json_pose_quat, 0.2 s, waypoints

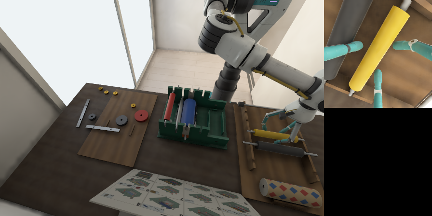R 528 126 48, 0 0 -100, -100 1 0, 62, tips 0 -38 200, 32 19 199, -32 19 200. Base. Camera 947 -266 644, -61 -17 -77, -22 97 -4
{"arm": {"position": [0.528, 0.126, 0.048], "rotation": [0.000, -0.705, 0.710, -0.002], "gripper": 0.062, "thumb": [0.000, -0.038, 0.200], "index": [0.032, 0.019, 0.199], "middle": [-0.032, 0.019, 0.200]}, "base": [0.000, 0.000, 0.000]}

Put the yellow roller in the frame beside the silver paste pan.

{"arm": {"gripper": 0.047, "thumb": [0.000, -0.027, 0.201], "index": [0.021, 0.013, 0.199], "middle": [-0.021, 0.013, 0.200]}}
